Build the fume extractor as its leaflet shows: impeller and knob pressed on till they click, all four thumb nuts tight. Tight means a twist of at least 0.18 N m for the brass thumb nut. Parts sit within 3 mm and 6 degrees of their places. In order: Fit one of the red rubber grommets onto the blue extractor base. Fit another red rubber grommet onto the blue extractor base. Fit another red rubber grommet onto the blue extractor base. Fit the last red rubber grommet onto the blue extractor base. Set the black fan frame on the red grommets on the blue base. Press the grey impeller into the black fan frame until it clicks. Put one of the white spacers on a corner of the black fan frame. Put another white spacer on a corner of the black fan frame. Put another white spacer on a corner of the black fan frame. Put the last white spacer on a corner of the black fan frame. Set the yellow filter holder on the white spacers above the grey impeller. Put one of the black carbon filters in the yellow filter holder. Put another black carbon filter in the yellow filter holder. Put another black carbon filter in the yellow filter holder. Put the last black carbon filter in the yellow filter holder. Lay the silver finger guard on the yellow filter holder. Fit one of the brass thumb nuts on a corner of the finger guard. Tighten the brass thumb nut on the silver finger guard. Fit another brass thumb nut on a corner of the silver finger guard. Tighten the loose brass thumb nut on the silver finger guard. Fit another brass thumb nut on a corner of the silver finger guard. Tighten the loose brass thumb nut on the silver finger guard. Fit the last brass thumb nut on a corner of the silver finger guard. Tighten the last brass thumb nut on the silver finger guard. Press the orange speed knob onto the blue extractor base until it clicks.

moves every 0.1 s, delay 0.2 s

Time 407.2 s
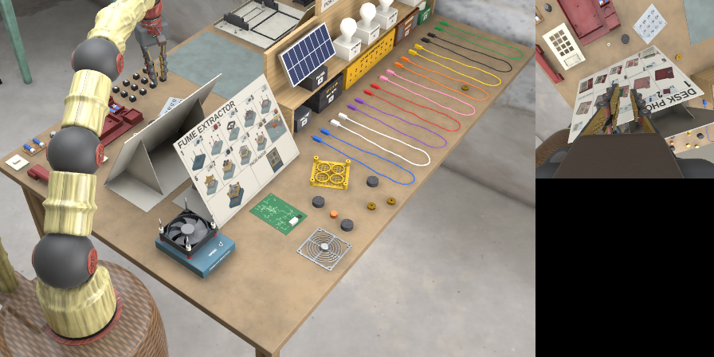C545 R415800671500600500586500551022e407718564

B501539500
B501534500
B500527500
B500520500
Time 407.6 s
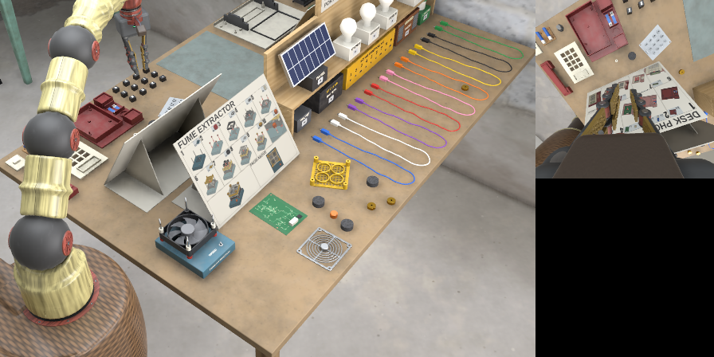C545 R401800683500600500586500552022e392717576

B500513500
B500506500
hold
hold
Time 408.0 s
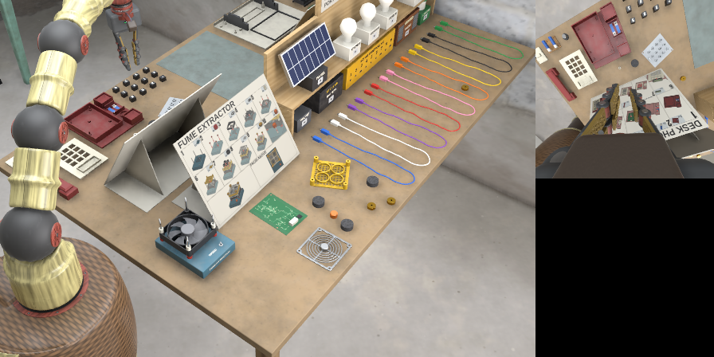C545 R394800687500600500586500552022e384717582

hold
hold
hold
hold
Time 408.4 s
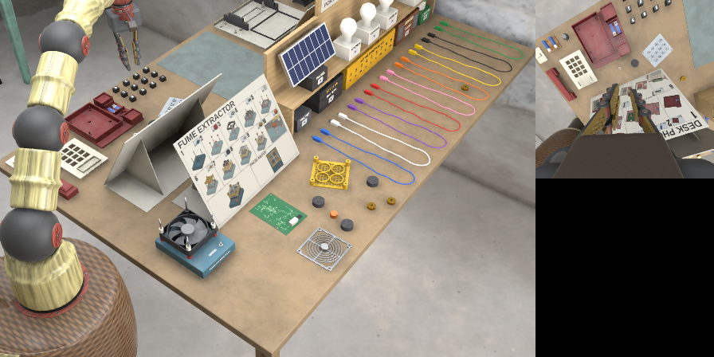C545 R395800687500600500586500552022e384718582

hold
R496498498500497500503
R491499499500494500500
R488502500500490500500
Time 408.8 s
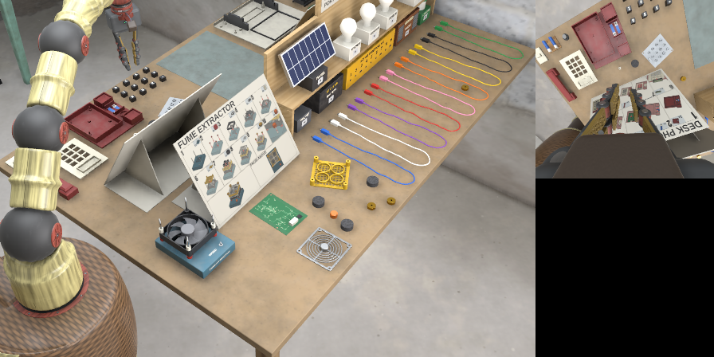C545 R394800687500600500585500552022e384718582

R488506500500489500500
R489519499500492500500
R492532498
R496543498
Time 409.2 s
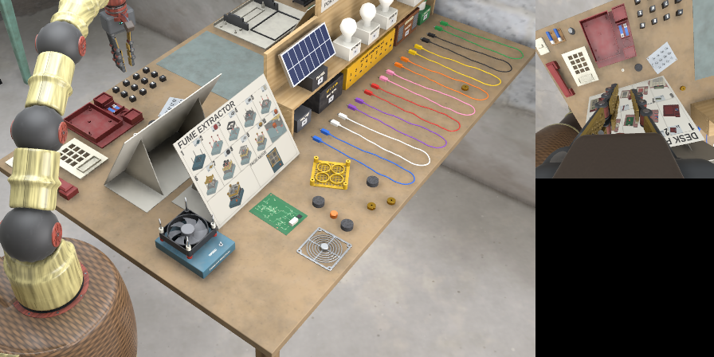C545 R389802688500600500577500563025e382719583

R499546499
R500549498
R500548498
R500548497
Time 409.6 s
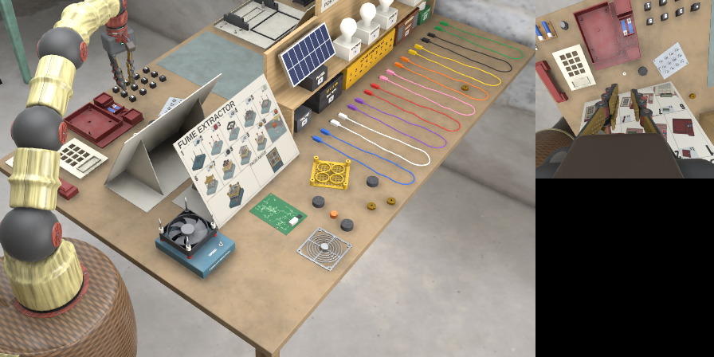C545 R387822689500600499577500564025e381724586

R500547498
R500545498
R501540498
R501531498
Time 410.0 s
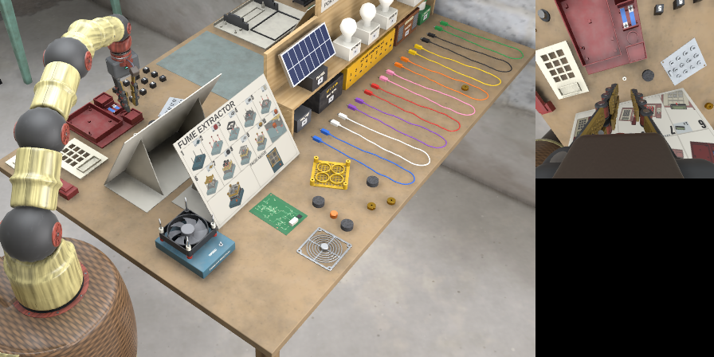C545 R387841688500600499577501564025e381734590

R500521497
R500509498
R500501498501500500500
hold
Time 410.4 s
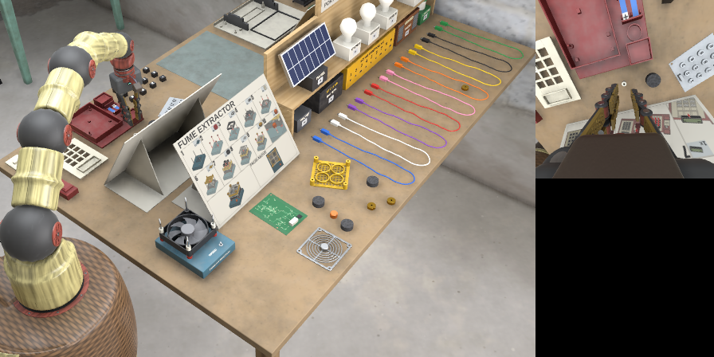C545 R387856688500600499577500564025e381742593

hold
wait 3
R499497499
hold
hold
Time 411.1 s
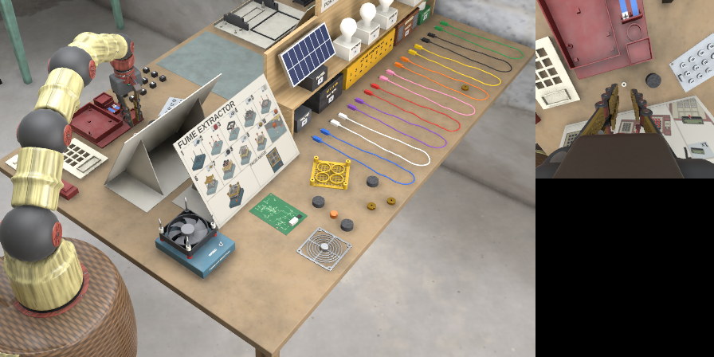C545 R387857688500600500577500564025e381742593

hold
R500506498
R500514497
R499524497
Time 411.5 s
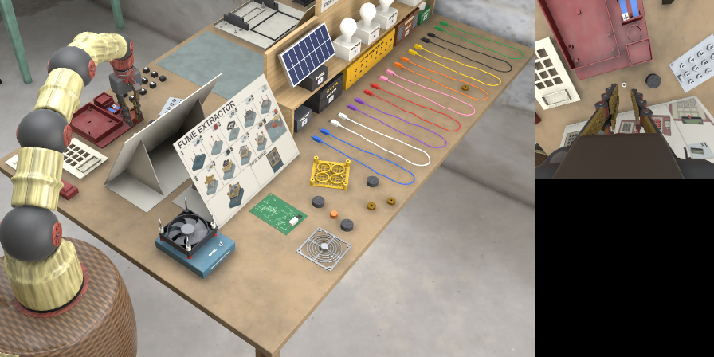C545 R387857689500600500577500564025e381742593

R499527498
R500526498
R500519498
R500512498
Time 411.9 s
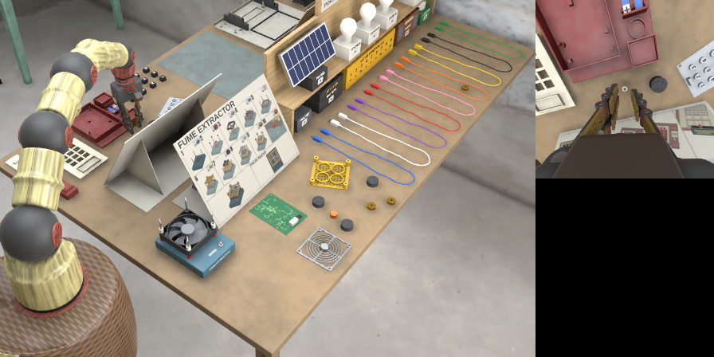C545 R387867688500600499577500564025e381748595

R500507498
R500502498
hold
hold
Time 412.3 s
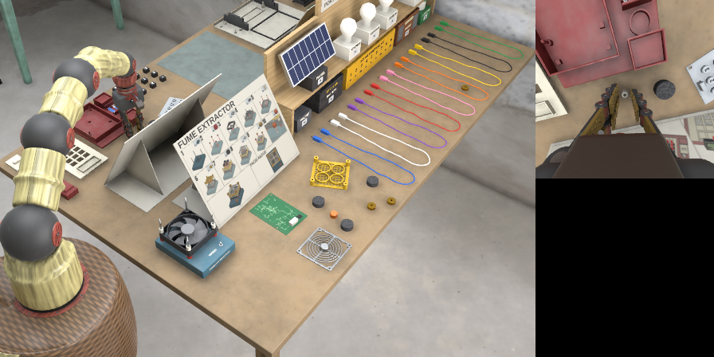C545 R387874688500600500577500564025e381753596

R500498498500500500475
hold
hold
hold
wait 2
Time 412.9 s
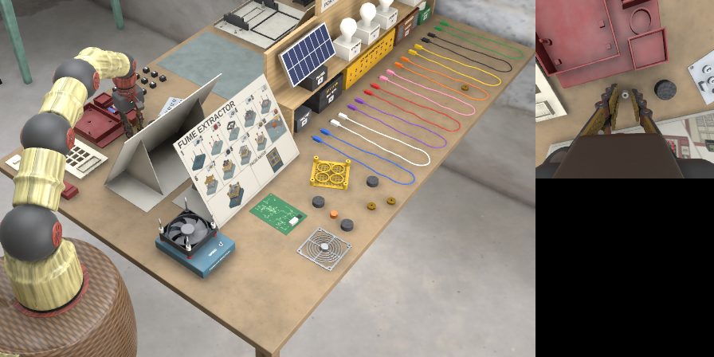C545 R387875688500600500577500564025e381753596

hold
hold
hold
hold
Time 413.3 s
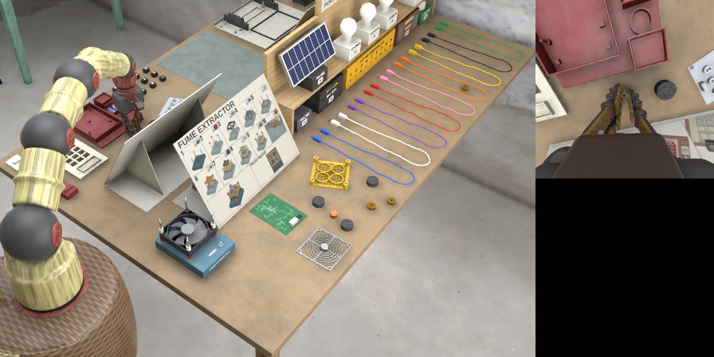C545 R387875688500600500577500564010e381753596

hold
hold
R501488498
R502477495
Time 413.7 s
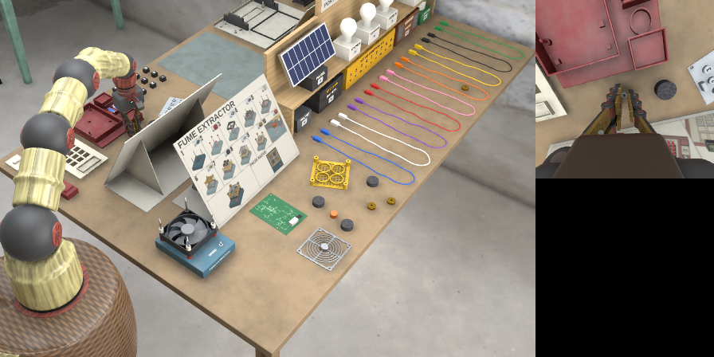C545 R387875688500600500577500564010e381753596

R506465489501503500500
R510459480500507500500
R514454474500509501500
R516455469499511501500
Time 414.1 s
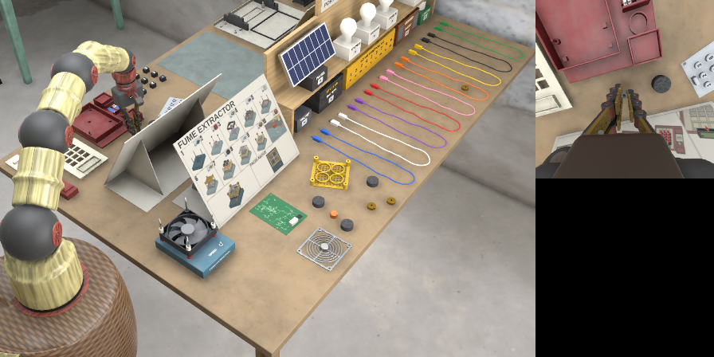C545 R388867686500600501578499563010e382745593

R517455468499511500500
R517456467498511500500
R516456468498511500500
R517456467498511500500
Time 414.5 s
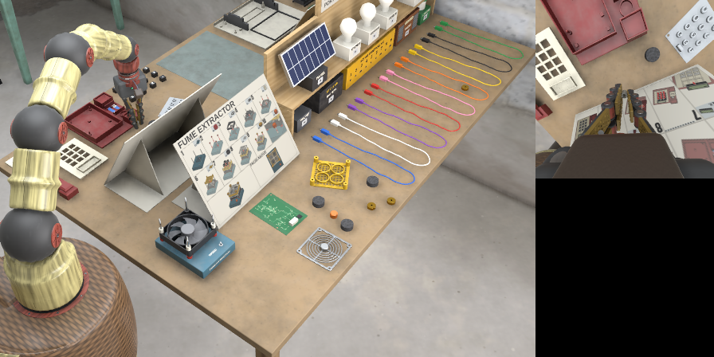C545 R395848674500600502586499550010e385724583

R517455468499511500500
R517455467499511500500
R518456467499511500500
R518456467499512500500
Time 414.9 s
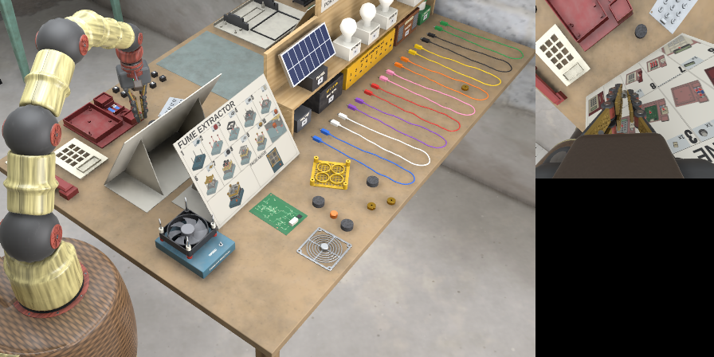C545 R401832662500600501593500537010e387707569

R519459465498512500500
R520463462498512500500
R522470458499514500500
R524477455499516500500
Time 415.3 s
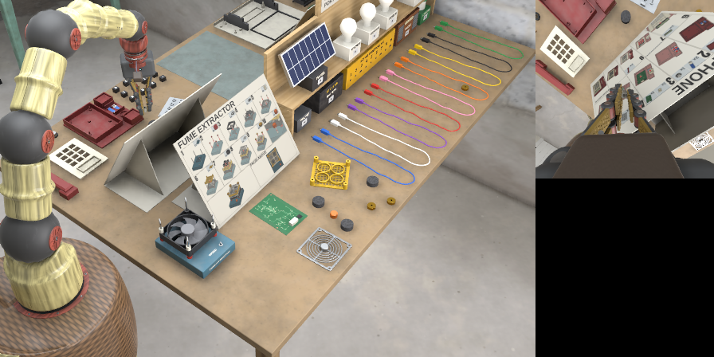C545 R409814649500600502598500521010e389694554

R526485452499517500500
R527492451499518500500
R527496451499518500500
R527497450499518500500
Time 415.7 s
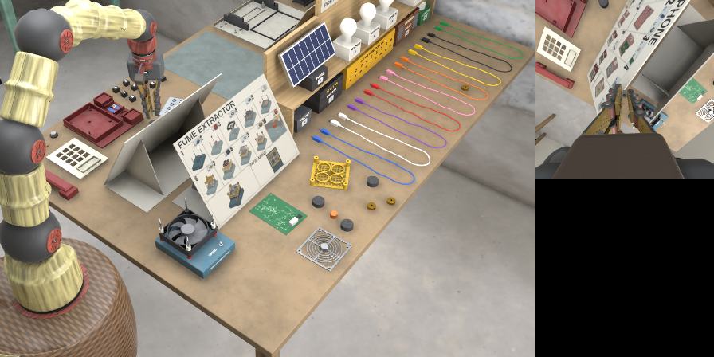C545 R420802628500600501600500496010e390685538

R527497450499518500500
R526498450499517500500
R526500451498517500500
R525504454498516499500
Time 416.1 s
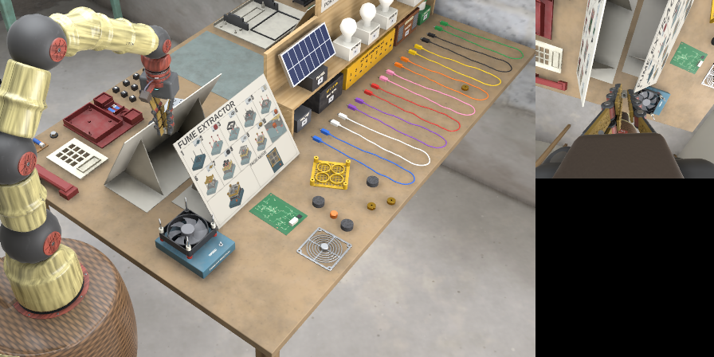C545 R432801607499600501595501469010e391680525

R518514466499512499500
R511527480499507500500
R505541491
R502550497
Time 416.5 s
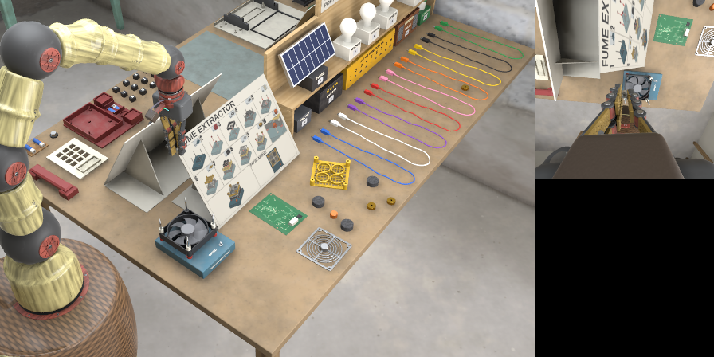C545 R442804589500600501586501449010e392678516

R500549499
R499543498501500499500
R499531497
R500520498
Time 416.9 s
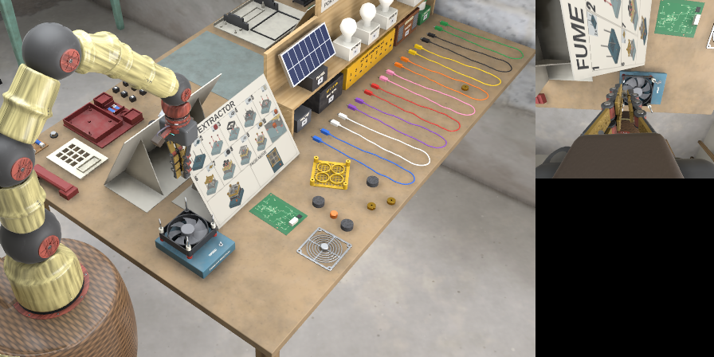C545 R443824588499600499585500447010e399684525

R500509499
hold
hold
hold
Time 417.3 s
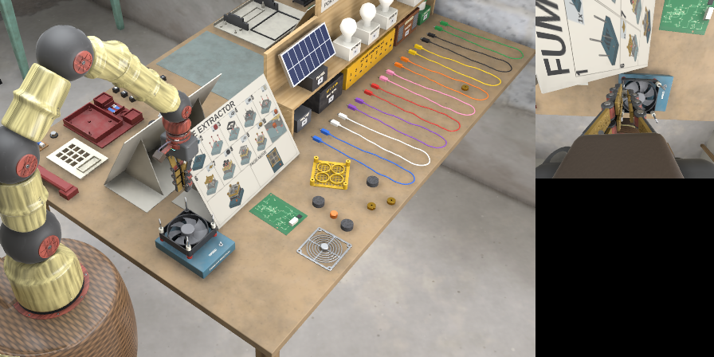C545 R443835587500600500585500447010e402688530

hold
R500506499
R499513499
R498516499
R499514499
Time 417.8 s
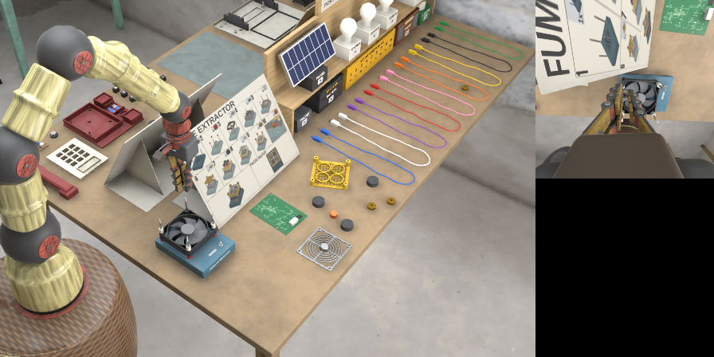C545 R443835587500600500585500447010e403688530

R499510498
R500508498
R500506498
R500505498
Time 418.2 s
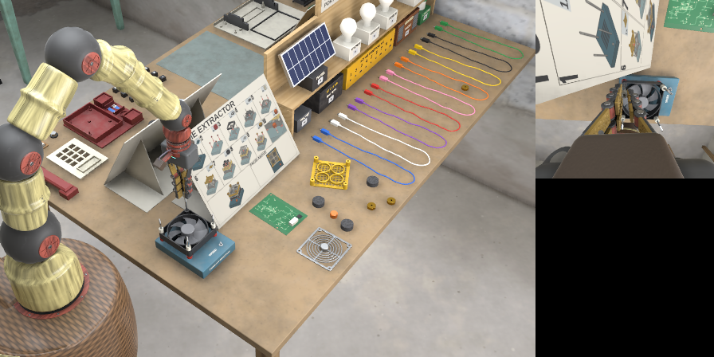C545 R442843588500600500585500447010e405692534

R500502499
hold
hold
hold
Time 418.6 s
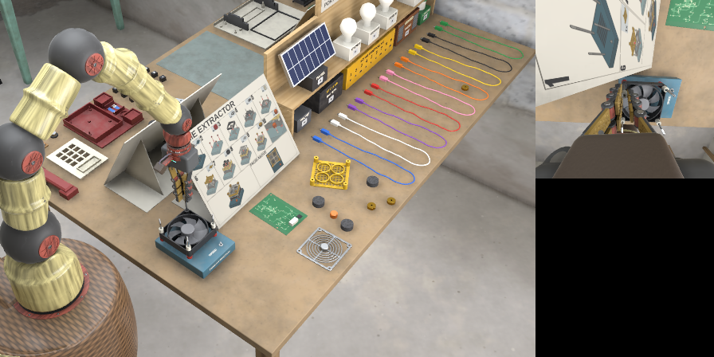C545 R442845587500600500585500447010e406693535

R500508499
R500518499
R500523499
R500520499
